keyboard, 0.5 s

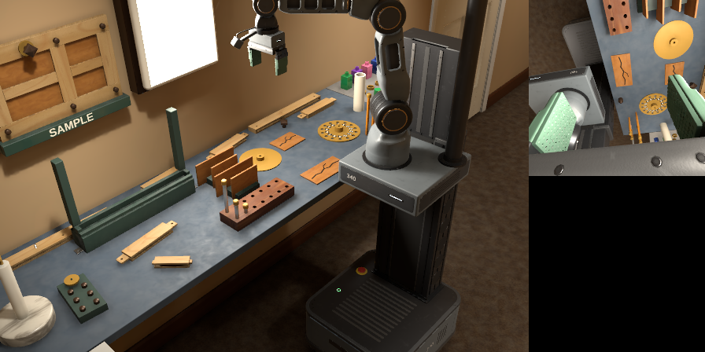R -21 661 1564, 0 100 0, -70 0 71, 94. Base. Camera 1964, -3 56 83, 100 5 0

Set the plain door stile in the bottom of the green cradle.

> f18
